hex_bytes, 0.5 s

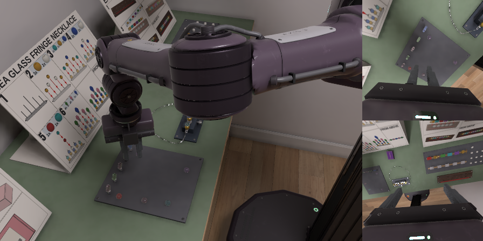R 9 363 980, 0 100 0, 35 0 94, 110. L -116 619 541, 1 100 1, 97 -1 23, 21. Camera 724, 0 68 73, 100 -1 0

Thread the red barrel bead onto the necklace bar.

8027F68008008008000005C9596AB58137F867DCE2
